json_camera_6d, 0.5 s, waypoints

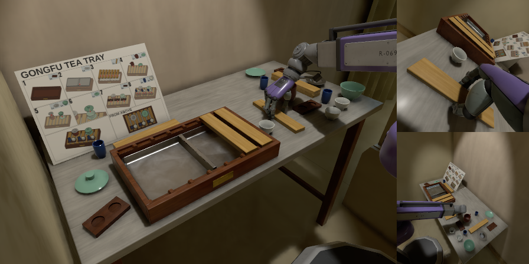R 295 -72 1049, 4 81 58, -88 30 -37, 39, tips 15 17 122, 24 71 123, 7 71 123, -8 30 74, -17 31 66. Base. Camera 575, -3 -82 -58
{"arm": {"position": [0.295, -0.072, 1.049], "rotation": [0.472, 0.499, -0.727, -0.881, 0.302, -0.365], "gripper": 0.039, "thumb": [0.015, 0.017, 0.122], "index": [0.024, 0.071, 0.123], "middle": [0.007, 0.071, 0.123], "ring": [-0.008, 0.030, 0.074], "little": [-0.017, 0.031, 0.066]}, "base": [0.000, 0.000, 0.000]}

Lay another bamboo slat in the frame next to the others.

{"arm": {"position": [0.287, -0.111, 1.016], "rotation": [0.472, 0.499, -0.727, -0.881, 0.301, -0.365], "gripper": 0.025, "thumb": [0.016, 0.032, 0.119], "index": [0.023, 0.062, 0.121], "middle": [0.006, 0.063, 0.120], "ring": [-0.008, 0.028, 0.067], "little": [-0.016, 0.030, 0.059]}, "base": [0.000, 0.000, 0.000]}
